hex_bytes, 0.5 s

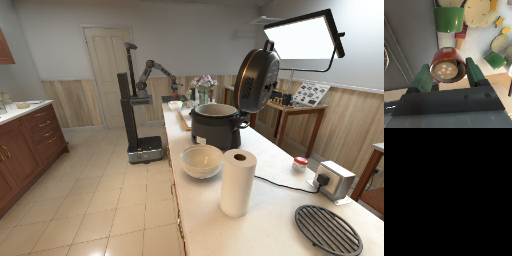R -224 413 2137, 9 98 -16, 38 -18 -91, 70. Base. Camera 545, 0 40 92, 100 1 0

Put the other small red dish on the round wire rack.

8943315308D181B5414C7800800800
